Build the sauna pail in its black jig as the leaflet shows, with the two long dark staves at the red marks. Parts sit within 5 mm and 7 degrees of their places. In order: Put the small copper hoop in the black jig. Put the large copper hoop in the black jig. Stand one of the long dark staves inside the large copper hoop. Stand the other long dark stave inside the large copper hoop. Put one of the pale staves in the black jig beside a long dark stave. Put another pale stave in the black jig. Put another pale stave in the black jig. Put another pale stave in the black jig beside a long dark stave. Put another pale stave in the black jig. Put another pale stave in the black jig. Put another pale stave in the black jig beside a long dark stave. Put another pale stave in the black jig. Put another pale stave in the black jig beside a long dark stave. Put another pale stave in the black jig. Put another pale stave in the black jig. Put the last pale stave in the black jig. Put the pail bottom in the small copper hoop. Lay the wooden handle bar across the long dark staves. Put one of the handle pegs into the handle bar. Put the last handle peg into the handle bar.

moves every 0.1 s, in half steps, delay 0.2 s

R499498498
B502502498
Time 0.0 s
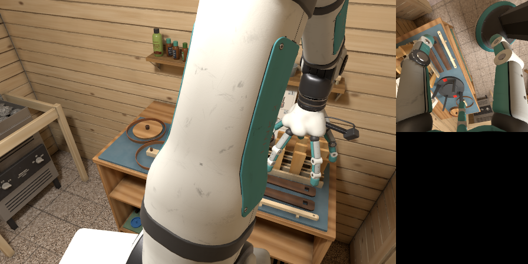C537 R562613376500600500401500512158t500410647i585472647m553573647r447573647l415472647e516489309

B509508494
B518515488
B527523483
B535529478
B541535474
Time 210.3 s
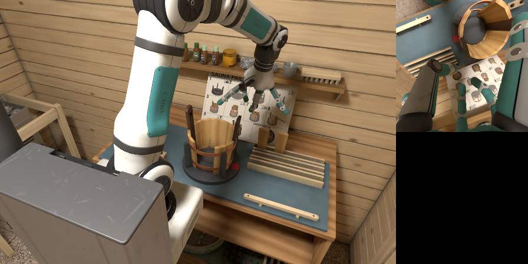C537 R549621453489598517514485598039t500472647i613463629m516522646r484522647l387463629e491522374

R558572543508520509500
R539580529506514506500
R520580515
R507572503502502499500
R499556498
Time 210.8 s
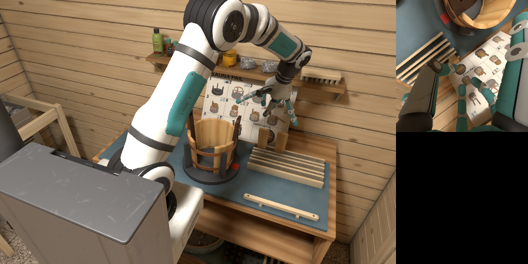C537 R566638467483595526536482591039t500472647i613463629m516522646r484522647l387463629e509535388

R499540498
R499520498
hold
hold
hold
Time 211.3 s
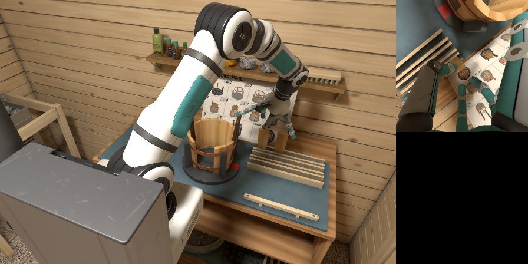C537 R567652468483595526537481591039t500472647i613463629m516522646r484522647l387463629e513540391

hold
hold
hold
R496498498
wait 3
R500512500t500503500m498498500r502497500
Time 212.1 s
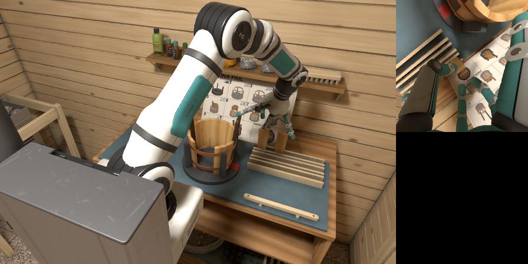C537 R567651468483595526537481591039t500472647i613463629m516522646r484522647l387463629e513540391

R501528504t500505500m497497500r503496500
R502538506t500505500m497496500r503496500
R502540506t500505500m497496500r503496500
R502536506500498500500t500505500m497496500r503496500
R501530504t500505500m497496500r503495500
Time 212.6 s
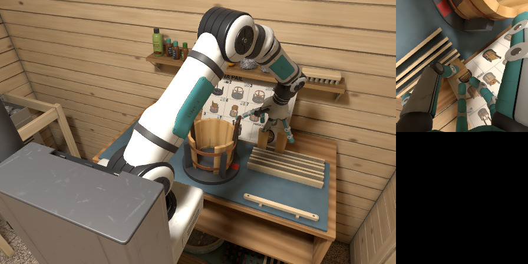C537 R567658469483595526537482591030t500477647i613463629m514519647r487519647l387463629e515543393

R499516503t500505500m497496500r503495500
R497506499t500505500m497496500r503495500
Rt500505500m497496500r504495500
Rt500505500m497496500r504495500
Rm497496500
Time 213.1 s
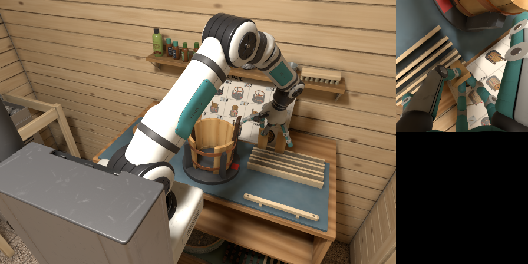C537 R567664470483595526536482591014t500485647i613463629m509513647r491512647l387463629e517546396

Rt500501499m499498499
Rt500513492i498501502m494491493r507489492l502501502
R499494498t500524483i496501504m488483486r513481484l504502504
R501478497t500531476i494502505m485478481r517476478l507503506
R499456496i494502505r515477480l507502506
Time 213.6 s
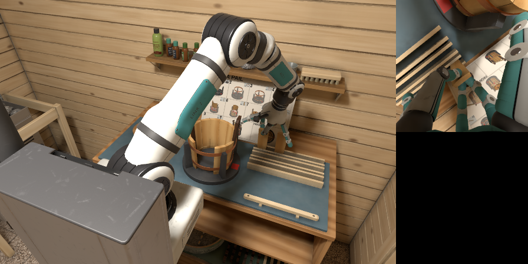C537 R568664470483595526536482591008t500487646i611464630m507510646r494510647l388464630e517546396

R498430497t500529478i494502505m486480483l506502505
R498406497i494502505r514476480l506502505
R499384498i494502504l506502505
R498370497i494502504m487479483
R493364497i494502504
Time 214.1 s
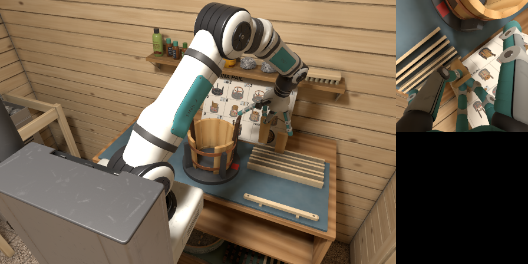C537 R567646469483595526536482591007t500488646i603466637m506510645r494510647l397467638e513540392

R476376497i493502504
R431414494497504499500
R387454487494506502500i495502503
R369482475495506503500i495502503
R371496459496506505500
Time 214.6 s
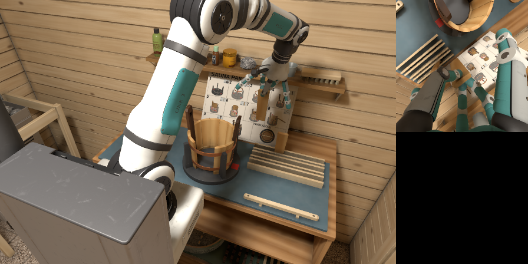C537 R557617469484595525538483591007t500488646i594469643m506510645r494510647l400468640e502529383

R377500443495506503500
R384502429495506503500i499500500r513475479
R389504418496506505500
R397504415496504505500
R409502419495504503500
